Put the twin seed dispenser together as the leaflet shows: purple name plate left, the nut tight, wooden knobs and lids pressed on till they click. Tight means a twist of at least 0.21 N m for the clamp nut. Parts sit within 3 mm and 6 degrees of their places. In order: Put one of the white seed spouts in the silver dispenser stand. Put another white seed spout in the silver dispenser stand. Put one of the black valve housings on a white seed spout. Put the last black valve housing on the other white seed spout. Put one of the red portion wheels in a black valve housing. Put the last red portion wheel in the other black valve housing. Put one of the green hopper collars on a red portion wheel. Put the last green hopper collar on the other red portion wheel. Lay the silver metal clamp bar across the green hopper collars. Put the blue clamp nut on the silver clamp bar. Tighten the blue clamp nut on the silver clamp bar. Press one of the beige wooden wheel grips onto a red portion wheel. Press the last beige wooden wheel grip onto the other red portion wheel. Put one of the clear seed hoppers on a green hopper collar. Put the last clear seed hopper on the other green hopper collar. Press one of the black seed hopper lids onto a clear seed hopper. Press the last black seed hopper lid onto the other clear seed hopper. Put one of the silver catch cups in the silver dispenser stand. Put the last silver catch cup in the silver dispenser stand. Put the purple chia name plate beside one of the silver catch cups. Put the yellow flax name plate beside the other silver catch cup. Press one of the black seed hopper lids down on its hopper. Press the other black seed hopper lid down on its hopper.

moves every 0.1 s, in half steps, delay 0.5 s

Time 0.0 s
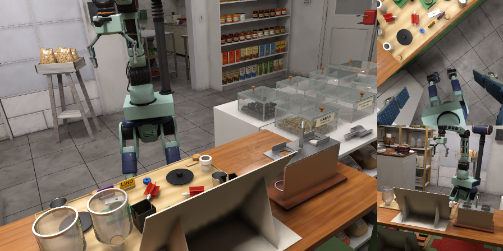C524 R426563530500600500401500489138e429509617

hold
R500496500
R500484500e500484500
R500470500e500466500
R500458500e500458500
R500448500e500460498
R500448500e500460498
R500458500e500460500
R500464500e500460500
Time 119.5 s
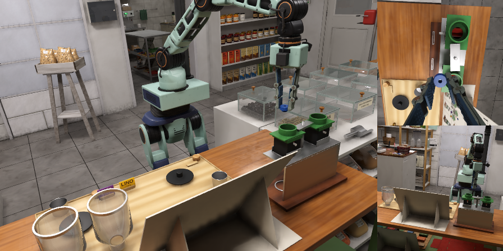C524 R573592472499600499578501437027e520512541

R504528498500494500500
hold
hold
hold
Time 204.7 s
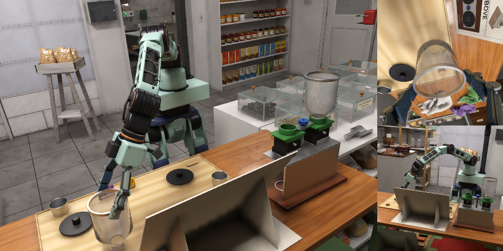C524 R437629407457587474551500414106e469539508

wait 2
R502468501
R504440501
R521436508500496500500
R540452516500492500500
R569456527500486500500
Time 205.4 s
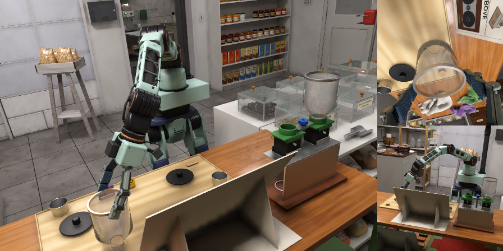C524 R437629407457587474551500414105e469539508

R592452536501480498500
R605448542500476497500
R609448543500476497500
R611448544501476498500
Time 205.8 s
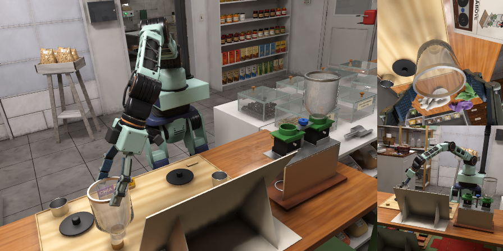C524 R440618408458587473553500415105e469533510

R611450544502476497500
R611450544502478497500
R609450543501478498500
R615448542501476498500
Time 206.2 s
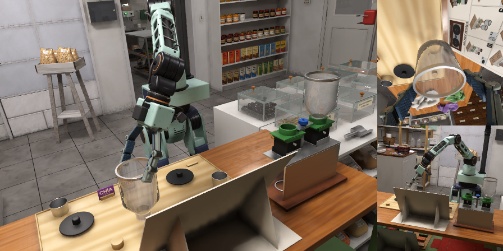C524 R461608416464587466566498425105e475517520

R610450541501476498500
R610448541501476496500
R609450543501476496500
R609450543501476498500
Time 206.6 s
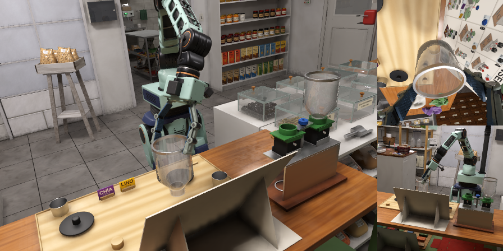C524 R485597426472587460579497438105e481504531

R609450543501476498500
R610450541501476498500
R612448542501474496500
R609450543500476497500
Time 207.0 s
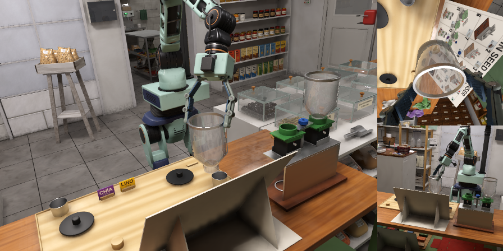C524 R510585436481587455589496454105e486497541

R608450542500476497500
R609450543501476498500
R600456539501478498500
R581470531500482497500
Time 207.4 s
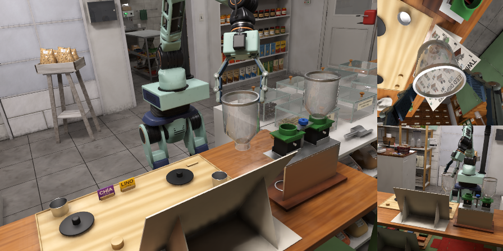C524 R534574446491588453596495472105e490494547

R558490522500486497500
R532516513
R514534505501496498500
R504526501
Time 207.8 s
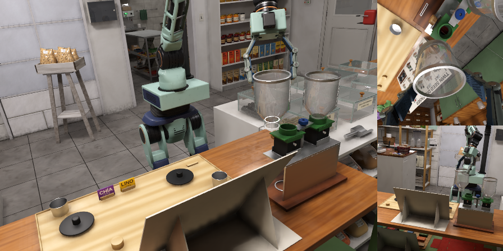C524 R558563455500588453599494489105e495493550

hold
hold
hold
R500506500
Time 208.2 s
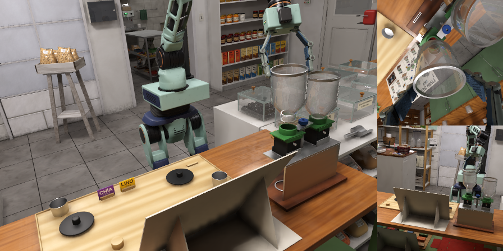C524 R570565460506588453600493498105e499495549

R498512499497500500500
R498512499
R497508500
R496506499
R497504498
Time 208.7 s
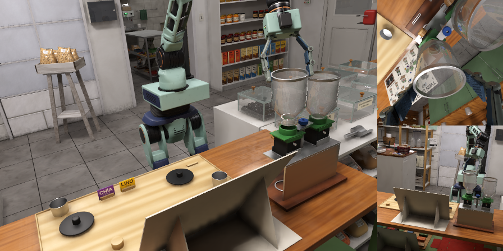C524 R569566460506588454600492499105e499495549

R498504499
R500506503499500502500
R505506503497500505500
R511504505494500508500
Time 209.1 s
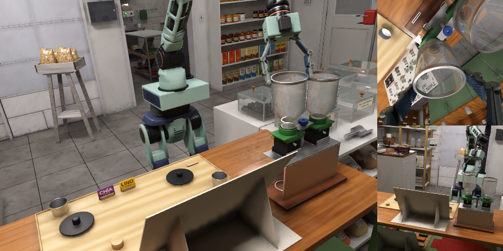C524 R569568460506588453600493499105e499495549

R513504506495502511500
R510504507494500508500
R505502503497500505500
hold
